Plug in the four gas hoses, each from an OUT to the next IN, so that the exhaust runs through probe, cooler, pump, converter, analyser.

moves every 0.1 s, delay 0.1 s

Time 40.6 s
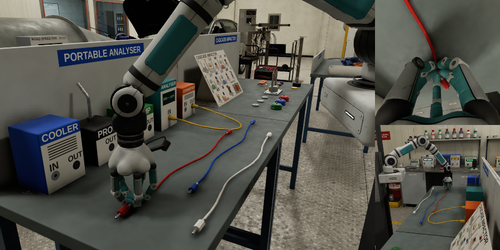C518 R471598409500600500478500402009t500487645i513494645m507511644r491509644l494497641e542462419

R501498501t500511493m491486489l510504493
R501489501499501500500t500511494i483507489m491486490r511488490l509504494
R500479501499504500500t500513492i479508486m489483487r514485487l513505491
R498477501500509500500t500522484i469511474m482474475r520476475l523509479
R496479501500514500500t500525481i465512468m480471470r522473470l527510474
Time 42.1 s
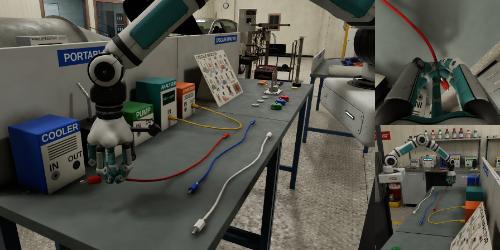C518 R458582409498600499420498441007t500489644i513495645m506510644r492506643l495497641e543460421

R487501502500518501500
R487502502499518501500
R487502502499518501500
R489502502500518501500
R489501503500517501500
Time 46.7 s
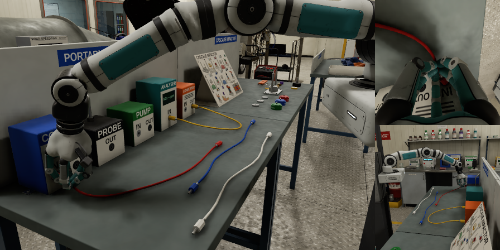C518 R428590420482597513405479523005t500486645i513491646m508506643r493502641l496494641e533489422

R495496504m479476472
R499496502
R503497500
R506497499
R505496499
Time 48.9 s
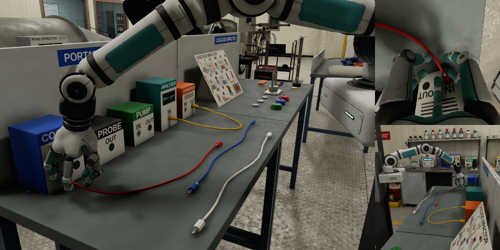C518 R432587419480597513405477523050t500466647i531490647m519526647r481526647l469490647e535479421

R520481504499513498500
R524485508499516498500
R527487512498517498500
R531489518497518498500
R533491522498518498500
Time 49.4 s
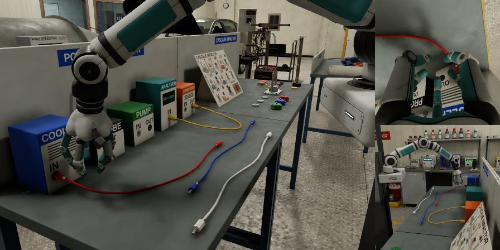C518 R443578422485598515413480545048t500468647i531490647m519526647r481526647l469490647e540465422

R536493526498518498500
R538494528497518498500
R540495531497518498500
R541496533498517498500
R541496534498517499500
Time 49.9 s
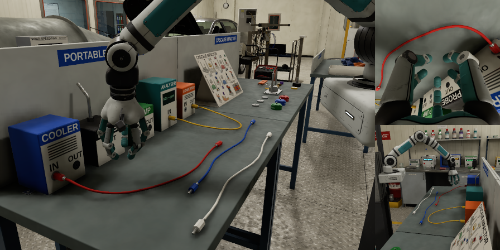C518 R463575436493599514433485573048t500468647i531490647m519526647r481526647l469490647e549451429

R540497534498517499500
R540498534497516499500
R540499535497516499500
R540499536498516499500
R540500535498516499500
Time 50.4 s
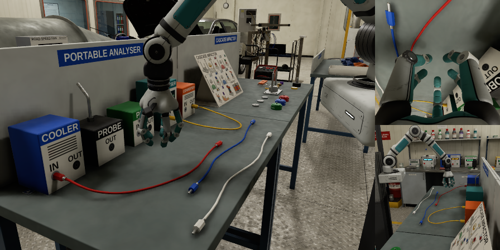C518 R485574455498599510459490591048t500468647i531490647m519526647r481526647l469490647e559440439

R540501535498516500500
R540503535498516500500
R540504535497517500500
R539506535497517500500
R538508535498517500500
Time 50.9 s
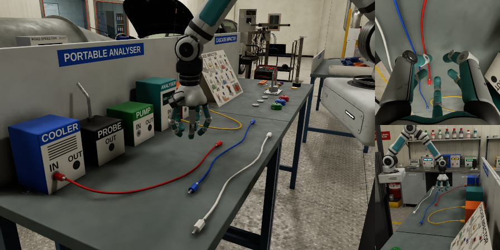C518 R506575474501600505489495599048t500468647i531490647m519526647r481526647l469490647e568435449

R537511533498517501500
R532514528498517501500
R526517523499515501500
R517519515499509500500
R510517508500504500500
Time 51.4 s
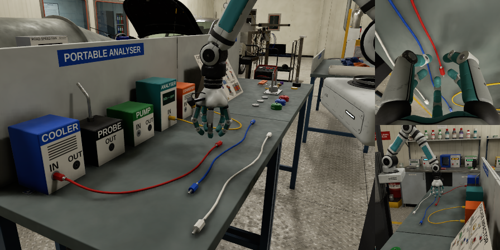C518 R524582490500600501521499598048t500468647i531490647m519526647r481526647l469490647e573435460

R504510503
hold
R501499499500500500500
hold
R501500500
R501505500500501500500
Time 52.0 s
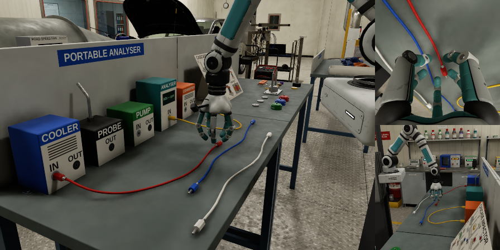C518 R527587492500600500524500597048t500468647i531490647m519526647r481526647l469490647e571438463

R501511499
R501514499500502500500
R502515499
R502514499500501500500
R501511500t500503500i497501500m498498500r501498500l502501500
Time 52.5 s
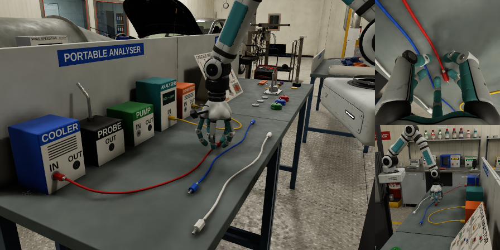C518 R527594492500600500527500596048t500468647i531490647m519526647r481526647l469490647e567441465

R501507500t500506500i494502500m496495500r503496500l505502500
R501504500t500509500i491503500m495492500r505493500l508503500
R500503500500500501500t500511500i490504500m494491500r506491500l499500500
Rt500506500i489504500m493490500r507490500l499500500
Rt500506499i494502499m496495499r504495499
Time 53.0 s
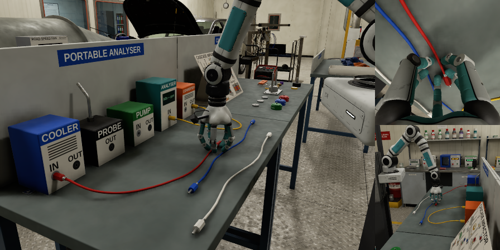C518 R527597491501600500527500596032t500477647i523492647m515520647r485520647l472491647e566444466

Rt500505499i495502499m496495499r504495499
Rt500512494i484505491m490487491r509488491l515505494
Rt500522486i471509478m482475478r518476479l531510483
Rt500528479i464512467m477468465r522470468l540513472
R501500500t500521486i474509478m482476477r519479479l521507487
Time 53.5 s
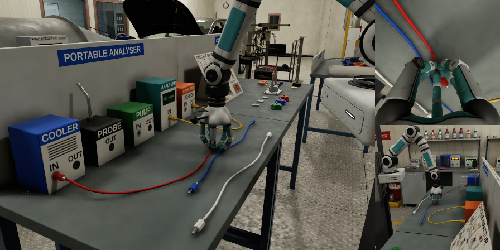C518 R527597492501600500527500596009t500487644i510497643m508509644r491508643l483495641e565444466

Rt500515491i481506486m488484486r515485486l499501503
Rt500509495i488503493m495491494r511498496l482495516
Rt500507497i489501495m497492496r508502500l480495517
Rt500506497i490501495m498493496r507502500l480495516
Ri491500496m499493497r507502499
